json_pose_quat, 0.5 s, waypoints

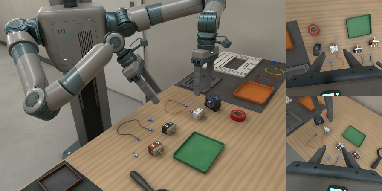R 485 278 143, 20 53 -82, 93 -37 -1, 70. L 485 473 135, 12 -5 -99, 55 -83 11, 78. Camera 1242 54 608, -84 19 -51, 25 97 -4
{"right": {"position": [0.485, 0.278, 0.143], "rotation": [0.170, -0.792, -0.534, -0.244], "gripper": 0.070}, "left": {"position": [0.485, 0.473, 0.135], "rotation": [0.043, 0.955, 0.288, 0.050], "gripper": 0.078}}

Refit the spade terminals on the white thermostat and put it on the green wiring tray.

{"right": {"position": [0.479, 0.289, 0.122], "rotation": [0.157, -0.801, -0.527, -0.235]}, "left": {"position": [0.490, 0.469, 0.081], "rotation": [0.014, 0.948, 0.316, -0.033]}}
